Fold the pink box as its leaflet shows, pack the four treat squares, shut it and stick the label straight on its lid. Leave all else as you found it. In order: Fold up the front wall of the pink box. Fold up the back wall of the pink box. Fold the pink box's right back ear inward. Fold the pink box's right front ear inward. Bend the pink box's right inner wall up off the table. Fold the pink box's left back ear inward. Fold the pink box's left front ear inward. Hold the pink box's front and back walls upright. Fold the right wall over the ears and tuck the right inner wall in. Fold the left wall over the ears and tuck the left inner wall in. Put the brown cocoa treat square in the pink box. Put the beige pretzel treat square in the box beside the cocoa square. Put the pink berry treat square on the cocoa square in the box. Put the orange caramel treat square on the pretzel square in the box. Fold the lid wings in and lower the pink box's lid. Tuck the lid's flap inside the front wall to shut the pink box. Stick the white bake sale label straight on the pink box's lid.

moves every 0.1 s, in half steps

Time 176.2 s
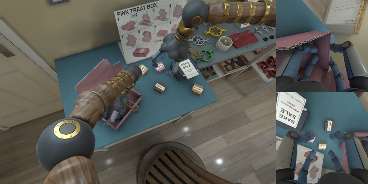C567 R539650353486599495403485482078t500451679i549500679m500549679r451500679e653573345 L461679289448558437528442424045t500538680i529494675m504474674r468504679e465577254

R499498498 L500510494491500510500t500491496i499509501m493497503r509495496
L498508494493500509500t500491496i502510502m493495504r508494496
Lt500492496i503509503m493494504r507493496
L499506492m494493504
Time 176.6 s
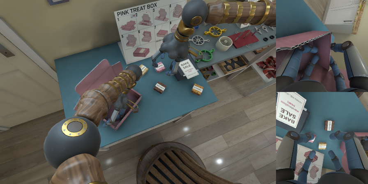C567 R539650353486599495403485482078t500451679i549500679m500549679r451500679e653573345 L461679289447556436529441425046t500540680i529495675m504474674r466505679e468578255

Lt500490496m493494504r509493496
Lt500488495i500510502m492496503r512492494
Lt500487495i499511501m491497503r513492493
L500504494499498503500t500493498i499504501m496498502r507496497
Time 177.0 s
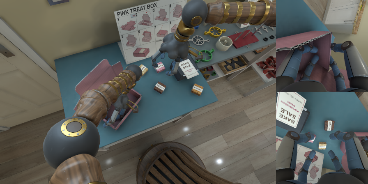C567 R539650353486599495403485482078t500451679i549500679m500549679r451500679e653573345 L461679289448557436529441424046t500540680i529495675m504474674r467505679e468578255

L503502497509494495500t500499500i500501500m499500500r500499500
L504500499517494489500t500501500i501500500m500499500r498500500
L501496497524496484500
L499492496527498481500e430472458
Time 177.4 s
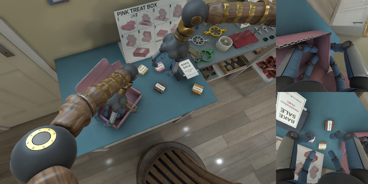C567 R539650353486599495403485482078t500451679i549500679m500549679r451500679e653573345 L462679289457571444525450417047t500540680i530495675m504474674r465505679e457574249

L499488496528498478500t500499499i502501501m499497501r497499500e427470451
L500488496523500482500t500497499i504503502m498494503r497497500
L500492496513500489500i505504503m497492504r498496500
L501496497i505503503m497493503
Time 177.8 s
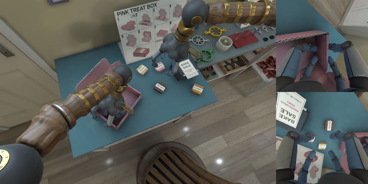C567 R539650353486599495403485482078t500451679i549500679m500549679r451500679e653573345 L462678289465582455520460411051t500538679i534498677m502467677r463502679e444569240

Lt500499500i503502502r500498500
Li502501501
Lm500498501
hold
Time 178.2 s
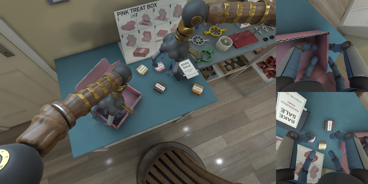C567 R539650353486599495403485482078t500451679i549500679m500549679r451500679e653573345 L462678289465582455520459411054t500537679i536499679m500464678r463500679e444570240

L497498493
hold
hold
hold
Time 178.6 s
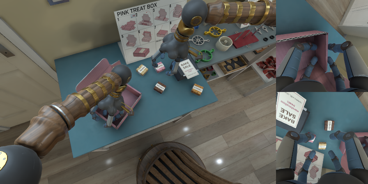C567 R539650353486599495403485482078t500451679i549500679m500549679r451500679e653573345 L462678289465582455520459411054t500537679i536499679m500463679r463500679e444569240

L502496495510496494500
L502490493522492485500
L496472491525494482500
L496458491523498482500e448476443
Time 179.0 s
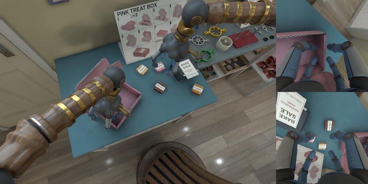C567 R539650353486599495403485482078t500451679i549500679m500549679r451500679e653573345 L462674289475591466520471407054t500537679i536499679m500463679r463500679e435568231

L500452496516500487500e464472462
L506452504510500492500e480476482
L512464515e497484503
L517478521
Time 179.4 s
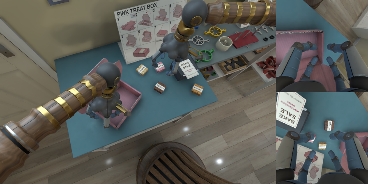C567 R539650353486599495403485482078t500451679i549500679m500549679r451500679e653573345 L464666291480594472518476405054t500537679i536499679m500463679r463500679e429562225

L516496519
L511510513
L503522503
L499524498
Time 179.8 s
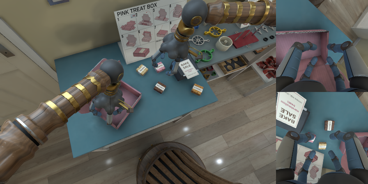C567 R539650353486599495403485482078t500451679i549500679m500549679r451500679e653573345 L466669294480594472519475405054t500537679i536499679m500463679r463500679e432564229

L500522496
L501518497
hold
Lt500499500r501498501
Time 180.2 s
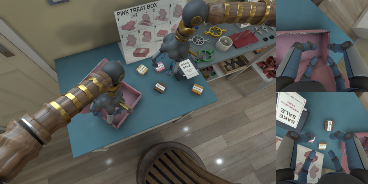C567 R539650353486599495403485482078t500451679i549500679m500549679r451500679e653573345 L466670294479593471519475405055t500537679i536499679m500463679r463501678e433565229

hold
hold
R498504488501512497500t500499500i501500500m500501500r499500500 L500502494r501497501
R496512478500526496500 L499488492
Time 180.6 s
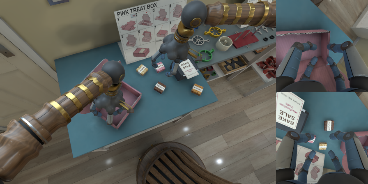C567 R539651352486599496402486488079t500451679i549500679m500549679r451500679e652574345 L466670294479593471519475405054t500537679i536499679m500463679r462501679e433565230

R494518468500538494500 L500474494505498496500e487484490
R494520462501546491500 L500464496507500495500
R495522459500548489500 L510468492511502496500r500501500
R496522461500548489500 L515478483516502496500
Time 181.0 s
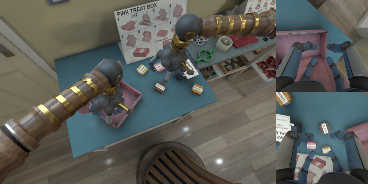C567 R538656345492600499403493522080t500450679i550500679m500550679r451500679e648581344 L467664293481596478518481403054t500537679i536499679m500463679r463499679e429562226

R494522462500550489500e466534496 L510482464519504493500
R494524462501548491500e466534496 L499480442524506489500e447486409
R493520466499540492500 L487478421524508484500e439476382
R495514472500530494500 L477478412522512481500e442478362
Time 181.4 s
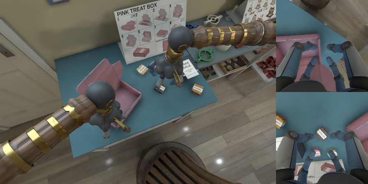C567 R537661338499600500415499553080t500450679i550500679m500550679r451500679e642588342 L466660281489599495511496401054t500537679i536499679m500463679r463500679e419558207

R499506486500518496500 L459470432520518479500e453476362
L441466459515522479500e468480379
L427460488510526481500e479476407
L419458506506530483500e487478434
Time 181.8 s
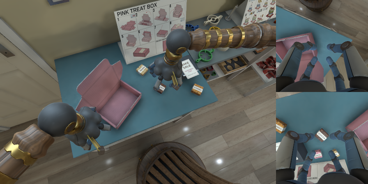C567 R537661337500600500418500557080t500450679i550500679m500550679r451500679e641590341 L453652274504600506493507400054t500537679i536499679m500463679r463500679e410552180

L415456514506530483500e493480453
L413456514506530483500e495486465
L414456512507530484500e498494477
L416456511507530484500e499502487
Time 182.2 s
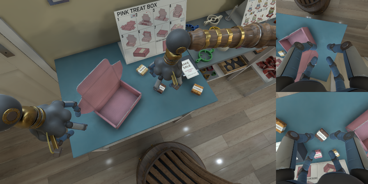C567 R537662337500600500418500557080t500450679i550500679m500550679r451500679e641590342 L435643278519598508472513405054t500537679i536499679m500463679r463500679e409549171

L421460511507528484500e501506502
L430464512508524486500e501506508
L450474509505518492500
L469482503502512495500t500502500i502501500m500498500r498500500
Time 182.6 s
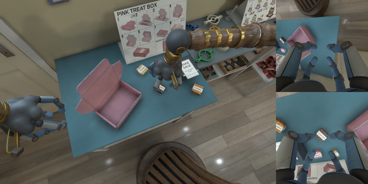C567 R536662337500600500418500557080t500450679i550500679m500550679r451500679e641590342 L422636280529595508459521411054t500537679i536499679m500463679r463500679e409550171

L487490501t500505500i505501500m500495500r495500500
hold
Li503500500
hold
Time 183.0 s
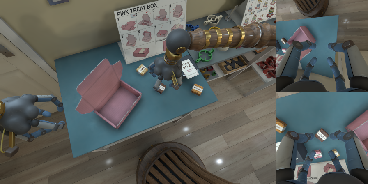C567 R537662337500600500418500557080t500450679i550500679m500550679r451500679e641590342 L421635280530595508458521412064t500541679i541500679m500459679r459500679e409550172

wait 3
L502500499
L503500501
hold
hold
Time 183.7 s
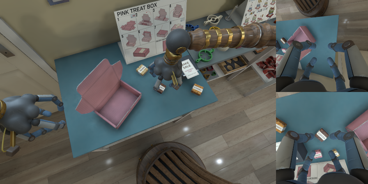C567 R537662337500600500418500557080t500450679i550500679m500550679r451500679e641590342 L421635281530595508458521412064t500541679i541500679m500458679r458500679e409550172

L501498497
hold
R501504497t500501500i499500500m500499500
R501516497
R504536499
R506562500
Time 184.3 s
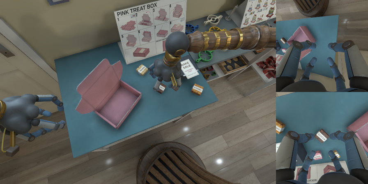C567 R537666337500600500418500557078t500451679i549500679m500549679r451500679e641592340 L421635281530595508458521412064t500541679i541500679m500458679r458500679e409550172

R507576497
R504572499
R502558499
R501542497
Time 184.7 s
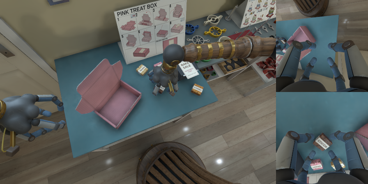C567 R537681337500600500418500557078t500451679i549500679m500549679r451500679e641598336 L421635281530595508458521412064t500541679i541500679m500458679r458500679e409550172

R501524497
hold
hold
Rt500502500i497500500m500498500r502500500
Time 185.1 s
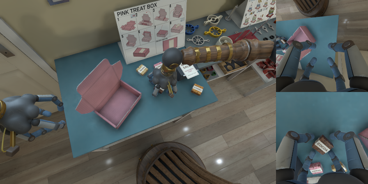C567 R537685337500600500418500557078t500451679i549500679m500549679r451500679e641599335 L421635281530595508458521412064t500541679i541500679m500458679r458500679e409550172

Rt500505500i494500500m500495500r504500500
Rr504500500
Rt500505500i494500500m500495500r504500500
Rt500505500i494500500m500495500r504500500
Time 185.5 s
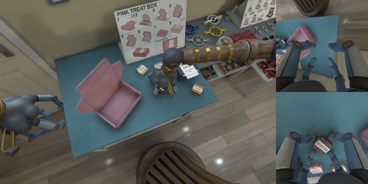C567 R537685337500600500418500557068t500456679i543500679m500544679r455500679e641599335 L421635281530595508458521412064t500541679i541500679m500458679r458500679e409550172

Rt500505500i494500500m500495500r504500500
Rt500505500i494500499m500495500r504500500
Rt500505500i494500499m500495500r504500500
Rt500505500i495500500m500495500r504500500
